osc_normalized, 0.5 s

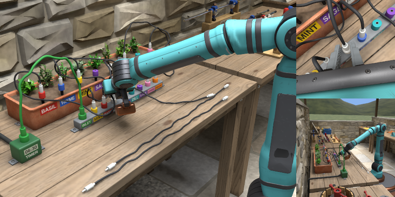R 684 125 879, 65 -32 -69, -44 -90 1, 22. Camera -297 969 1527, 61 -65 -46, -72 -69 1

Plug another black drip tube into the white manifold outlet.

[-0.355, 0.182, 0.377, 0.132, -0.058, -0.129, 0.60]
